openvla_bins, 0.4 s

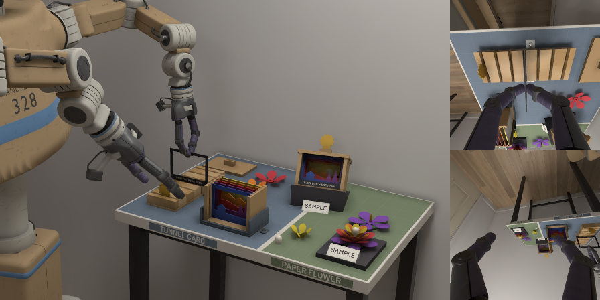R -124 65 1412, 52 63 58, -62 -20 76, 102, tips 0 -60 146, 0 59 147. L -97 4 2013, 10 96 26, 50 -28 82, 0, tips 0 9 146, 0 -6 147. Base. Camera 807, 3 -94 -34

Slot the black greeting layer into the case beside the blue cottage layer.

128 128 128 128 128 128 207 128 128 128 128 128 128 148 78 84 127 128 128 1 128 124 126 128 134 125 128 128 128
